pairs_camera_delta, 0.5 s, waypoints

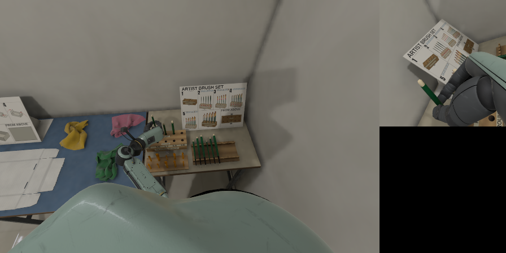R -198 -18 887, -18 -48 86, 98 -13 13, 0, tips 19 44 149, 22 68 150, 8 54 76, -13 52 67. Base. Head 40 54. Camera 1677, 0 -58 -81

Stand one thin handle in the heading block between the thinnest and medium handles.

position x=-1 y=+15 z=+22 rotation rx=+0.5 ry=+0.0 rz=+0.0 thumb thumb_x=+2 thumb_y=+8 thumb_z=-2 index index_x=+1 index_y=-7 index_z=-3 middle middle_x=+0 middle_y=-1 middle_z=+0 ring ring_x=+0 ring_y=+0 ring_z=+0 | base forward=+0 left=+0 turn_left=+0.0 | head pan=-0.1 tilt=+0.0
